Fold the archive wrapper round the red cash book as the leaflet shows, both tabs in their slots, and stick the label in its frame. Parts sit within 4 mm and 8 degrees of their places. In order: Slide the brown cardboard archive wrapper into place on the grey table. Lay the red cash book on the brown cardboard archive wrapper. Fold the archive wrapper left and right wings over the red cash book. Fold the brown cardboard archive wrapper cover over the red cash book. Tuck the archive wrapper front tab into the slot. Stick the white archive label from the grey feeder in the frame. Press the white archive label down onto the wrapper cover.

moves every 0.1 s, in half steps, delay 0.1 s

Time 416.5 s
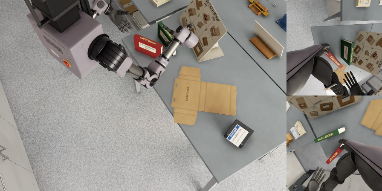C562 R517827527418507557519597516096t523468614i530643597m505634617r480645597l455624583e491812440 L465827557591507459496403475096t523532614i530357597m505366618r480355597l456378585e374821504

hold
hold
hold
hold
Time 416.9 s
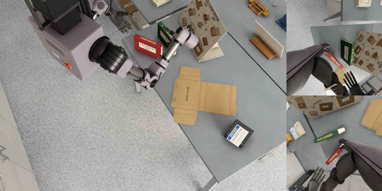C562 R518828527418507557519597516096t523468614i530643597m505634617r480645597l455624583e491814440 L465828557591507459496403475096t523532614i530357597m505366618r480355597l456378585e375824504

R496528499 L503528495
R491552497 L507554489
R489558497 L507560488
R492552500 L506552492
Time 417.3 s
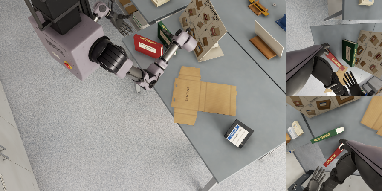C562 R516835527418507557519597516096t523468614i530643597m505634617r480645597l455624583e489815440 L465835556591507459496403475096t523532614i530357597m505366618r480355597l456378585e375824501

R493546504 L507546496
R491540505 L507540496
R486526509 L512526492
R482508510 L516508491
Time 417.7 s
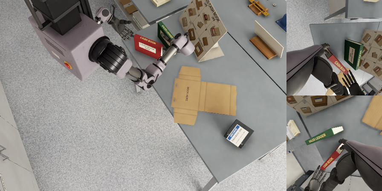C562 R514845528418506556519597516096t523468614i530643597m505634617r480645597l455624583e487816441 L467845554591507459496403475096t523532614i530357597m505366618r480355597l456378585e376824498

R483500512 L520500490
R483500512m500499501 L520500490m500502501
R479500513m500496503 L523500487498500499500m500504503
R474500512m500493505 L526500484m500509506
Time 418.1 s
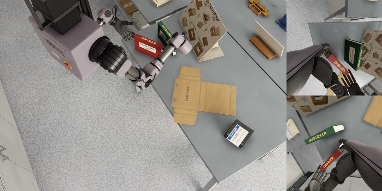C562 R512845530418509557521597515096t523468614i530643597m505637615r480645597l455624583e483817442 L470845553591510459498404473096t523532614i530357597m505363614r480355597l456378585e381824496

R476502510m500489508 Lm500512508
Rm500488508
Rm500487508 L517502486
Rm500485509
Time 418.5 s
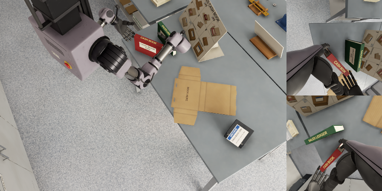C562 R511845530419512557524596514096t523468614i530643597m505638614r480645597l455624583e481817443 L471845553591513460502404472096t523532614i530357597m505361613r480355597l456378585e384823494

R481500508m500484509 L515500487m500514509
R478488503507496517500m500484509 L512490484491504484500
R476474497510494518500 L510478478490504480500
R472464490512496519500m500484509 L508468477488504481500
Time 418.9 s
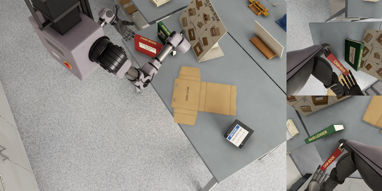C562 R510843529418511557522597514096t523468614i530643597m505641612r480645597l455624583e481817443 L471844552591512460500404473096t523532614i530357597m505358611r480355597l456378585e384824493

R468460483512498519500m500484510 L503462474488506481500m500518511
R453466470508500520500 L492462467488508483500m500521514
R441474457504504520500 L480470456487510485500
R432480448504506520500 L473474447484512488500
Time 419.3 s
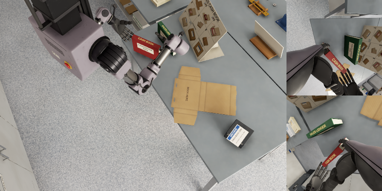C562 R505836523419505558517597515096t523468614i530643597m505647606r480645597l455624583e479820436 L467837547590506457495403477096t523532614i530357597m505351605r480355597l456378585e380824492

R430480448504508520500 L470476442484514488500
R430480450506508519500 L468476443484516488500
R430480450506506519500 L468476443484516488500
R430480450506506519500 L467476441482516489500
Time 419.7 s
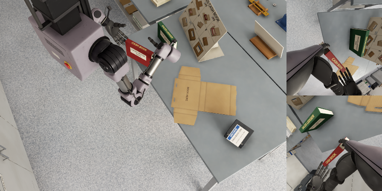C562 R493833509424503565513599510096t523468614i530643597m505649604r480645597l455624583e469823420 L457834537586504449495401484096t523532614i530357597m505350604r480355597l456378585e370824489

R430480448506508521500 L469478439482514489500
R430480448506508521500 L467478441482514489500
R433480453506506519500 L472478444482514489500
R454484479507504517500 L488484460486510488500
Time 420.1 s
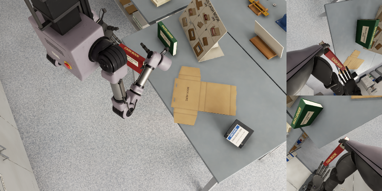C562 R481830496429502570509599506096t523468614i530643597m505650603r480645597l455624583e459822402 L447830526581502441496400491096t523532614i530357597m505349603r480355597l456378585e358823488

R475490501511500515500
hold
hold
hold
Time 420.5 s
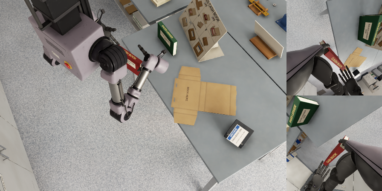C562 R479829493430501571507600505096t523468614i530643597m505651603r480645597l455624583e456821396 L445829524579502439496400492096t523532614i530357597m505349602r480355597l456378585e353822487

hold
hold
hold
B502500495
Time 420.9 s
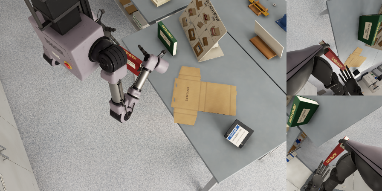C562 R479829493430501571507600505096t523468614i530643597m505651603r480645597l455624583e457821396 L444830523579502439496400492096t523532614i530357597m505349602r480355597l456378585e353822487

B506501487
B510502477
B514503467
B517503459
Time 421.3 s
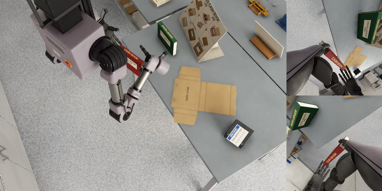C562 R482829492433501574507600505096t523468614i530643597m505651603r480645597l455624583e456821396 L450830524576502435496400492096t523532614i530357597m505349602r480355597l456378585e356822491

B520503451
B523503443
B527504436
B529504431
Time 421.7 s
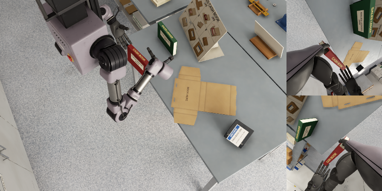C562 R493829488446501584508600504096t523468614i530643597m505651603r480645597l455624583e452821397 L466830524565502424495400493096t523532614i530357597m505349602r480355597l456378585e367822506

B530504427
B532504424
B533504422
B533504420
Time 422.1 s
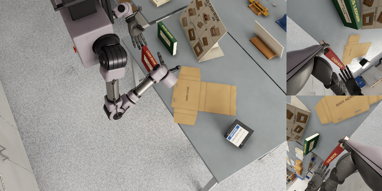C562 R508829478466501594509600502096t523468614i530643597m505651603r480645597l455624583e448821399 L490830520546502411493400495096t523532614i530357597m505349602r480355597l456378585e389822524

B533504419
B533504420
B532504423
B531504426
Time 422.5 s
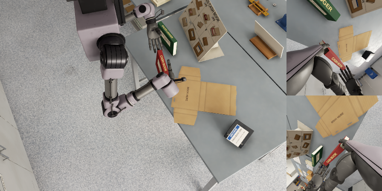C562 R521829465490501599510600500096t523468614i530643597m505651603r480645597l455624583e443821403 L513830510524502403492400497096t523532614i530357597m505349602r480355597l456378585e416822538

B529504431
B527504436
B524503442
B520503451
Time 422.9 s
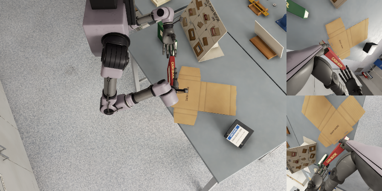C562 R530829452510501599509600498096t523468614i530643597m505651603r480645597l455624583e440821406 L531830498503501400492400498096t523532614i530357597m505349602r480355597l456378585e443822545

B517503459
B513502468
B509501477
B506501486
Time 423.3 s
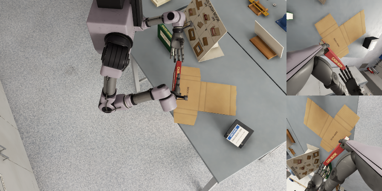C562 R533829443521501598509600497096t523468614i530643597m505651603r480645597l455624583e439821409 L540830489492502400491400499096t523532614i530357597m505349602r480355597l456378585e459822546

hold
hold
hold
hold
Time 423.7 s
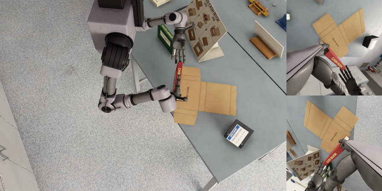C562 R533829442523501597508600497096t523468614i530643597m505651603r480645597l455624583e439821410 L541830487490502400491400499096t523532614i530357597m505349602r480355597l456378585e462822546

hold
R499512517516500497500 L493512477
R494530514 L488530474484502503500
R491538511516502497500 L485538473
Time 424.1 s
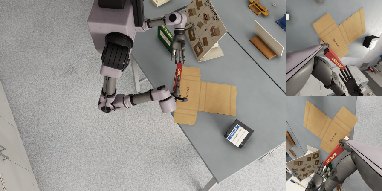C562 R533832442523501597508600497096t523468614i530643597m505651602r480645597l455624583e438821410 L540832487490502401491400499096t523532614i530357597m505349602r480355597l456378585e461822545

R493534512 L490534474
R496526516 L493526477
R501518518 L496516480
R504512520 L499512482
